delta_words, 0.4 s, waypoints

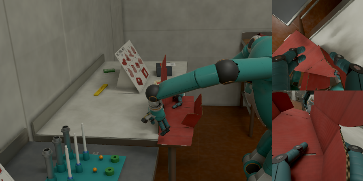R 152 724 1684, -47 28 -84, -87 -33 38, 48, tips 0 -33 145, 12 32 146, -12 33 146. L 70 688 1338, 8 89 44, -60 -31 74, 60, tips 0 39 146, 12 -38 147, -12 -38 146. Base. Camera 1548, -2 35 94, 100 5 0

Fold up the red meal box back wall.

R right 1 down 14 tipaway 1 open 6t500490502i500493499m500500500 L right 30 down 10 away 40 tipaway 0t500500500i500500500m500501500 B500500500
